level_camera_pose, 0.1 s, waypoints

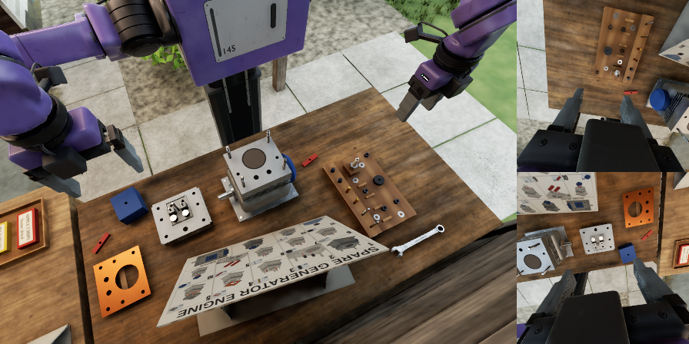R -268 362 186, 0 100 0, -91 0 -42, 94. L 331 444 380, 0 100 1, -90 0 -43, 61. Base. Camera 1539, -3 89 46, 100 4 0
R433591297500600500409500458094 L583611345500600501410500457061 B500500500

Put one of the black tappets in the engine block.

R433591297500600501409501458094 L573626344500600500410500457024
